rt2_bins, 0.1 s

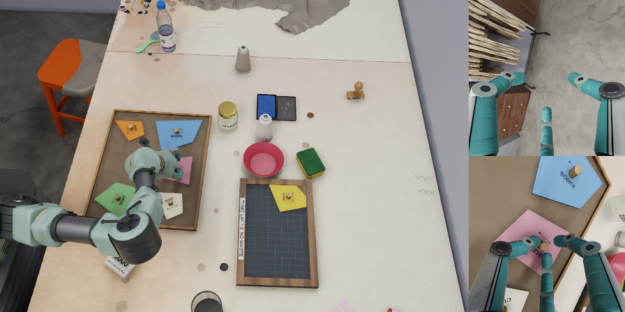R 334 -545 793, 49 -19 -85, 8 -96 26, 25, tips 0 -20 146, 18 10 146, -18 10 146. L 344 568 889, 28 74 -61, 70 -59 -40, 73, tips 0 45 146, 39 -22 146, -39 -22 146. Base. Camera -346 -798 1987, 52 4 -85, 7 -100 -1

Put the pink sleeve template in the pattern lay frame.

0 128 128 127 128 128 128 211 128 128 128 128 128 128 128 128 128 128 128 128 128 128 128 124 128 128 128 128 128 128 128 128 128 128 128 128
